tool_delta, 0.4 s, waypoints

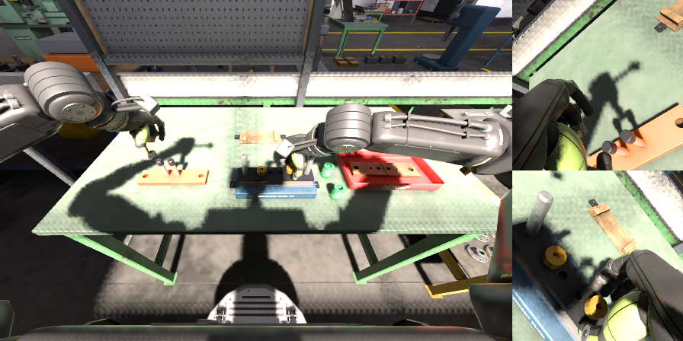R 96 357 329, 0 100 0, -37 0 93, 41, tips 15 19 124, 21 75 125, 4 75 125, -12 76 122, -28 77 110. L -267 308 359, 0 100 0, 2 0 -100, 31, tips 16 -16 107, 16 -79 108, 6 -43 74, -10 -41 66, -22 -39 60. Base. Head 0 48. Camera 439, 0 74 67, 100 0 0

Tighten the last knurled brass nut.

R525485499500500500501t500500500i500500500m500501500r500500500l500500500 L500500500500500500501t500500500i500499500m500501500r500500500l500500500 B500500500 E500499
